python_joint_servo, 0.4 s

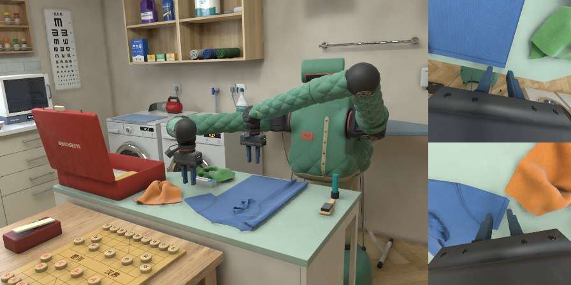R joints 92 44 -82 91 91 -99 47, 857 -256 884, 0 0 -100, 0 -100 0, 30. L joints 120 11 -105 119 113 -69 100, 501 -167 884, 0 0 -100, 0 -100 0, 31. Torso joints 448. Base. Camera 1912 638 1375, -79 -57 -24, -58 82 -5
right.servo_j([1.603, 0.764, -1.423, 1.587, 1.589, -1.735, 0.825])
right.gripper.move(0.030)
left.servo_j([2.094, 0.188, -1.824, 2.077, 1.964, -1.212, 1.751])
left.gripper.move(0.031)
torso.move(0.448)
base.move(0.000, 0.000, 0.000)

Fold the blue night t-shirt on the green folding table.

right.servo_j([1.576, 0.768, -1.427, 1.595, 1.570, -1.713, 0.826])
left.servo_j([2.071, 0.179, -1.846, 2.084, 1.929, -1.192, 1.767])
